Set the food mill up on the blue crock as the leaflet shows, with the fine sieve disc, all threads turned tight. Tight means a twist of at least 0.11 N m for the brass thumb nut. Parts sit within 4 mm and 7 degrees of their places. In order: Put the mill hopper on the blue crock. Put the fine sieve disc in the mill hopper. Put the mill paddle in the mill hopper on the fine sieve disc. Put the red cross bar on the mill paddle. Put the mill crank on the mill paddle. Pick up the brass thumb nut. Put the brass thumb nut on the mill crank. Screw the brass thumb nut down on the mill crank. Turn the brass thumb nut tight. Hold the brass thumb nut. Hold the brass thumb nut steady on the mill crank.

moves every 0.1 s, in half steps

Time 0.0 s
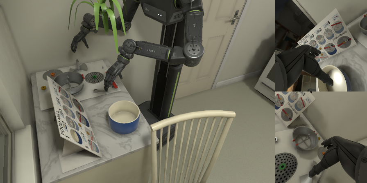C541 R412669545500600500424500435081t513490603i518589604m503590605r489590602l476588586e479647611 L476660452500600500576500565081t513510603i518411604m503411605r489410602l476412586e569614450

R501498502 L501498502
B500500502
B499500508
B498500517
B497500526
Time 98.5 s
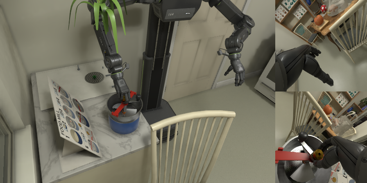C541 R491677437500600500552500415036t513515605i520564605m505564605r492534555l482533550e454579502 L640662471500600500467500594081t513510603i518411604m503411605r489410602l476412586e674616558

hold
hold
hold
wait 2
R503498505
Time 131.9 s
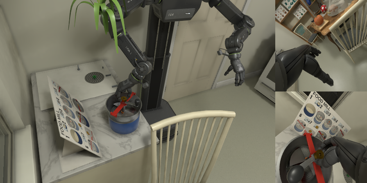C541 R491677437500600500402500482023t510522604i521558605m504557605r492535547l482534543e472589486 L640662471500600500467500594081t513510603i518411604m503411605r489410602l476412586e675616558

R499502503500546500500e546488471
R499502503500548500500t508515496r499501500e545490474
R498500501500548500500t509515496e542490477
R498500501500548500500t509514496i497491497e544494476
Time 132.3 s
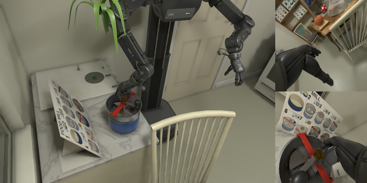C541 R491677437500600500400500510022t509523604i521557605m505557605r491535547l482535543e479586482 L640662471500600500467500594081t513510603i518411604m503411605r489410602l476412586e674616558

R498500501501548502500t510513496m500495498e545498478
R500500500501546502500t511513497i497492498e541502483
R500500500500532500500t511514496
R498500501500518500500t512517495i498490497m500494498
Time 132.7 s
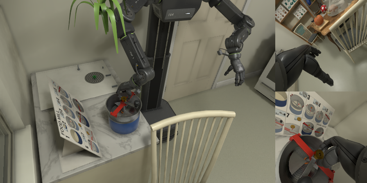C541 R491677437500600500406500535023t509522604i520558605m505557605r491536547l482535543e485586479 L640662471500600500467500594081t513510603i518411604m503411605r489410602l476412586e675616558

hold
Rt510513497i498492498m500495498
R499498503500498500500t503504500i499498500m500499500
R499496503500494500500t500499500i500501500m500501500
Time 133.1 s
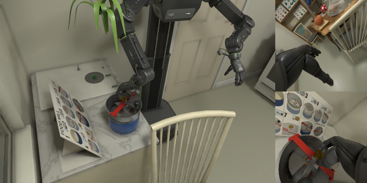C541 R491677437500600500407500537023t509522604i520558605m505557605r491536547l482535543e485586479 L640662471500600500467500594081t513510603i518411604m503411605r489410602l476412586e675616558

Rt500499500i500502500m500502500
Rt501498500i500502500m500502500
Rt501498500i500503500m500503500
Rt502495500i500505500m500505500r500500501l500499501
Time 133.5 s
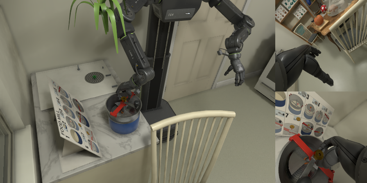C541 R491677437500600500406500535029t508519604i520561605m505560605r491536547l482535543e485585479 L640662471500600500467500594081t513510603i518411604m503411605r489410602l476412586e675616558

Rt503495500i500504500r500499504
Rr500499503l500498504
R501498502500498500500t503498501r500499506
R501498502500488500500m500501501e505494497
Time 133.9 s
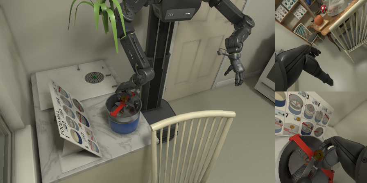C541 R491677437500600500406500534037t512514604i520564605m505564605r491534552l481533546e485585479 L640662471500600500467500594081t513510603i518411604m503411605r489410602l476412586e675616558

R501498502500474500500r500499504
R499498503500446500500r500500502l501500501
R497498504500418500500l501500501
R500500504500400500500l501500501e444486528
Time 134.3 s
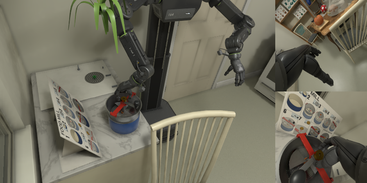C541 R490677437499600500400499500038t512514605i520564605m505565606r491534555l482533548e482582480 L640662471500600500467500594081t513510603i518411604m503411605r489410602l476412586e675616558

R500500504500396500500t500502500i499499500m500499500l500500503e431502537
R499498503499410498500m500498500l500500501e430512542
R496496502499432498500l500500502
R497496499499460498500i500499500e462510527
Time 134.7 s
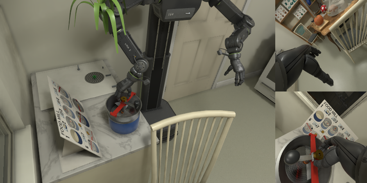C541 R490677437500600500412500452035t512516605i520563605m505563606r491534555l482533549e471583487 L640662471500600500467500594081t513510603i518411604m503411605r489410602l476412586e675616558

hold
hold
Rt500503500i500497500m500497500
Rt500506500i500495500m500494500
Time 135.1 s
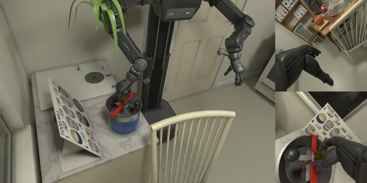C541 R490677436500600500415500448032t512517605i520561605m505561606r491534555l482533550e468584489 L640662471500600500467500594081t513510603i518411604m503411605r489410602l476412586e674615558

Ri500495500
Rt500502500m500498500
R499498503t501508498i500498499m500498499l500500499
Rt501514496i499495498m500495497r500500497l501500498
R499498503500502500500t501517495i499495498m500494497
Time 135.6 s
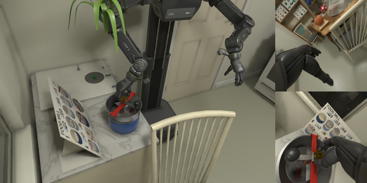C541 R490677437500600500415500448025t512520605i520558605m505557605r491534554l482533549e468584489 L640662471500600500467500594081t513510603i518411604m503411605r489410602l476412586e674616558

R499498503500516500500t502519494i499493498m500493497l501500498
R502496504498530501500t503523493i499491498m500491497r500500498l501500498
R502498504498542501500t503524492i499490498r500500498
R502500504500544500500t504525492i499488497m499489496r500500498l500500498
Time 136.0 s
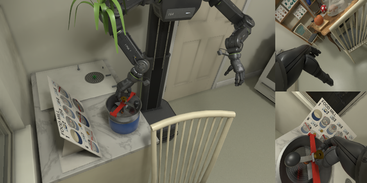C541 R490677437500600500407500463023t509521604i520557605m506557605r491534551l483533547e470585487 L640662471500600500467500594081t513510603i518411604m503411605r489410602l476412586e674615558

R500500504500546500500t506523492r500500498l500500498
R500502504500546500500t508521493i498490497m499489496r500500498
R500502504500546500500t510519495i498492498m500491497r500501498l500501498e533512480
R500502504500546500500t511517495i498493498m500492497r500501498
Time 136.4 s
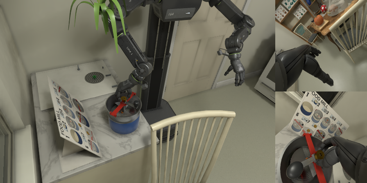C541 R491677436500600499401500489023t509522604i521556605m506558605r492534549l482533544e474587485 L640662471500600500467500594081t513510603i518411604m503411605r489410602l476412586e674616558

R500500504500544500500t510516496i498495499e536502478
R500500504500544500500t509515496m499491497r500501498l500501499e537498480
R498500505500546500500m499489497e542494477
R499500507500544500500t509515496
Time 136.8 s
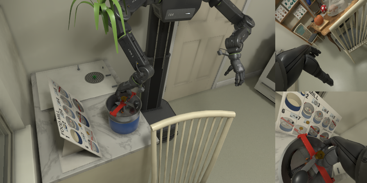C541 R490677436500600499401500515023t509521604i521555605m506560605r492535547l482534543e480586482 L640662471500600500467500594081t513510603i518411604m503411605r489410602l476412586e675616558

R499500507500534500500e529498487
Rt511516496r500501500l500501500
hold
Rt509512497i498497499m499491497
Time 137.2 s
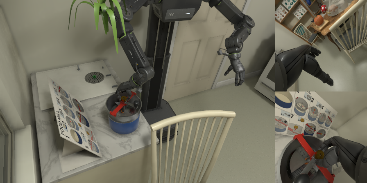C541 R490677437500600499403500525024t511521604i520557605m506558605r492536547l482535543e483585480 L640662472500600500467500594081t513510603i518411604m503411605r489410602l476412586e675616558

R501498502500498500500t502504499i500497499m500499499l500499500
R500496500500494500500t497500500i501499500m501503501r500499500
Rt497499500i501499500m501504501
Rt498498500i500500499m501503500
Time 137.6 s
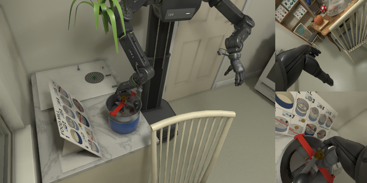C541 R490677437500600500403500523028t508519604i521557605m506561606r492535547l481534543e482585480 L640662471500600500467500594081t513510603i518411604m503411605r489410602l476412586e675616558

Rt500498500i500501500m500503500
Rt501494500i500505500m500505500r500500501l501500501
Rt503496500i499506500m499503500r500499503l501498502
Rt503497500i499505500m499501499l501499504
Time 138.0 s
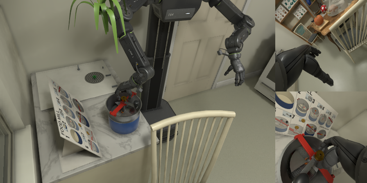C541 R491677437500600500403500523037t510514604i521562605m506565606r492535549l482533544e482585480 L640662471500600500467500594081t513510603i518411604m503411605r489410602l476412586e675616558

Rt503505500i499497500m499495499r500499507l500499506
R498498505t502506500l500500505
R497498506500498500500m500495500
Rt501504500i500496500m500496500
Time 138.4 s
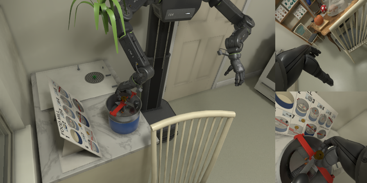C541 R490677437500600500403500522029t512518604i520559605m505560605r492534555l482533550e482585480 L640662471500600500467500594081t513510603i518411604m503411605r489410602l476412586e675616558

R498498505500500500500t500499500i500497500m500496500
Rt500503499i500499500m500499500
R500498504500502500500t501514497i499496499m500496499r500500498l500500499
R501498502t502525492i498491497m499491496l501500498
R503498501t503528490i498488496m499489495r500500497
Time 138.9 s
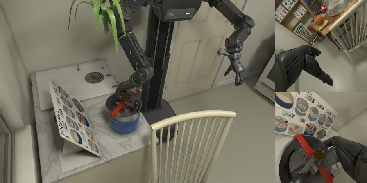C541 R490677437500600500403500523025t512520604i520557605m505557605r492534554l482533549e482585481 L640662471500600500467500594081t513510603i518411604m503411605r489410602l476412586e675616558

R504498500t503528489i498487496m499488495l501500498
R505498502500502500500t504528490i498486496r500500498l500500498
R505498502t504526491r500500498l500500498
Rt504524492i499486496r500500498l500500498
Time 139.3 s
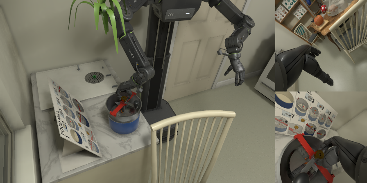C541 R491677437500600500403500524023t511522604i520557605m504557605r492534551l482533547e482585480 L640662471500600500467500594081t513510603i518411604m503411605r489410602l476412586e675616558

Rt504520494i499489497m501491497r500500498
Rt503517495i499490497m501492497r500500498l500501498
Rt503515496i498491498m501493498r500500498
R503498501t502513497i499492498r500501498
R504498500t502512497i499491498l500501499
Rt502513497l500501499
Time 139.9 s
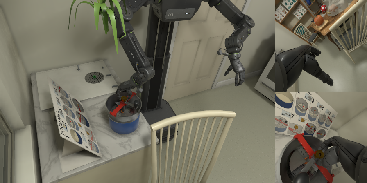C541 R491677437500600500403500524024t512522604i520558605m506558605r492534548l482534544e483585480 L640662471500600500467500594081t513510603i518411604m503411605r489410602l476412586e675616558

R507498501i498490497r499501499
Rt503515496m499491497
Ri498489497
Rr500501499
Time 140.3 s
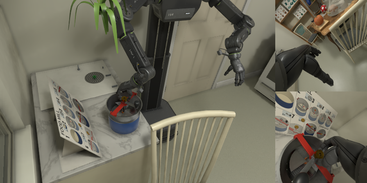C541 R491677437500600500403500524024t512522604i520558605m505558605r491536547l482535543e483585480 L640662471500600500467500594081t513510603i518411604m503411605r489410602l476412586e675616558

Rt503516495
Rt503517495m500490497
hold
Rt502513497i499491498m500493498
R501498502500502500500t501504499i500497499m500498499
Rt500499500i500501500m500501500
R499498503t500499500i500501500m500501500
R497496504t500498500i500502500m500502500
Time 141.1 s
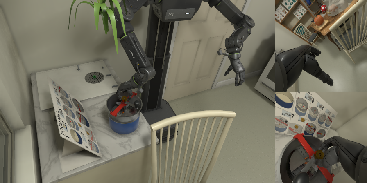C541 R492677437500600500403500525027t512520604i520560605m505560605r492536547l482535543e483585480 L640662471500600500467500594081t513510603i518411604m503411605r489410602l476412586e675616558

R497492504t500498500i500502500m500502500
R497484504t500494500i500506500m500506500r500499501l500500501e503488496
R497470504498500496500t501489500i499510500m500510500l500499503e492472502
R497454504497500490500r500498505e479462507
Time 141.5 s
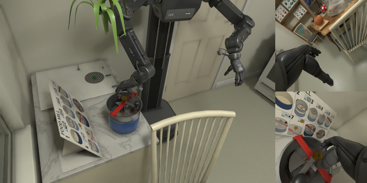C541 R491674437501600499403501525042t512512604i520567605m505567605r492535548l482534545e482583480 L640662471500600500467500594081t513510603i518411604m503411605r489410602l476412586e675616558

R497444506496500480500r500499504l501499504
R491442514493500470500i500502500
R477446533492500464500r500500502l500500502
R461450555490500460500r500500502
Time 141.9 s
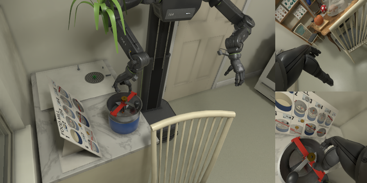C541 R489664440518598495405519524050t513508604i520571605m505571605r492534552l482534548e471576486 L640662471500600500467500594081t513510603i518411604m503411605r489410602l476412586e675616558

R448454577492500459500l500500501
R444458594492500459500r500500502l500500501
R442460599492500459500
R445464596491500462500r500500502l500500501
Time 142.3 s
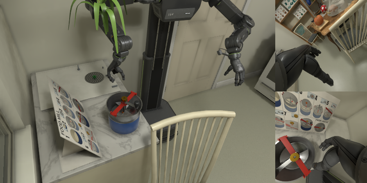C541 R481657455541591489412542522050t513508604i520571605m505571605r492534554l482534549e449578510 L640662471500600500467500594081t513510603i518411604m503411605r489410602l476412586e675616558

R460474569495500473500
R479486536
R495494512
Rl501499501
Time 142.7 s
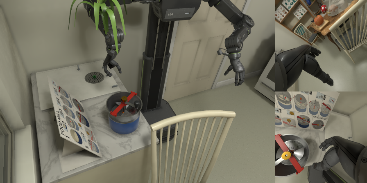C541 R477654461549587488416550521050t513508604i520571605m505571605r492534555l482533550e442582525 L640662471500600500467500594081t513510603i518411604m503411605r489410602l476412586e674616558

hold
hold
hold
hold
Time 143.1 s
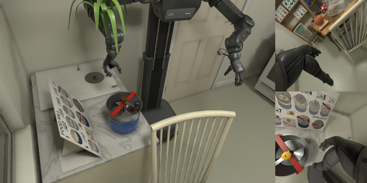C541 R477654461548587488416550521050t513508604i520571605m505571605r492534555l482533550e442582525 L640662471500600500467500594081t513510603i518411604m503411605r489410602l476412586e674616558

hold
hold
hold
hold
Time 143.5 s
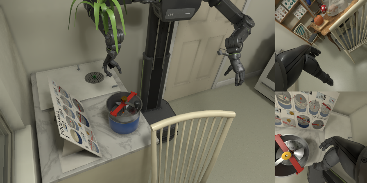C541 R477654461548587488416550521050t513508604i520571605m505571605r492534555l482533550e442582525 L640662471500600500467500594081t513510603i518411604m503411605r489410602l476412586e674616558

hold
hold
hold
hold
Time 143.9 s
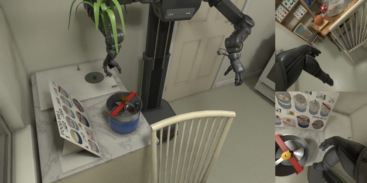C541 R477654461548587488416550521050t513508604i520571605m505571605r492534555l482533550e442582525 L640662471500600500467500594081t513510603i518411604m503411605r489410602l476412586e674616558

done
